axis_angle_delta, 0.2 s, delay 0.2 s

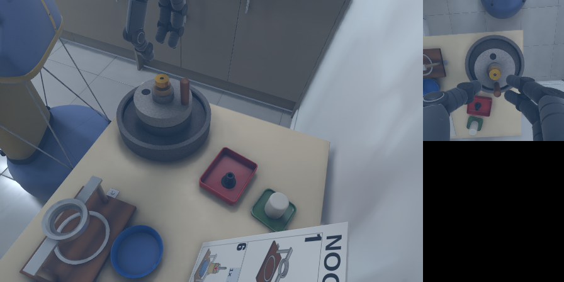R 605 -395 257, 0 0 -100, 47 88 -1, 41, tips 0 -32 177, 15 31 178, -15 31 178. Camera 679 -870 577, 7 60 -80, 100 -2 8

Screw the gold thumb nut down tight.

done
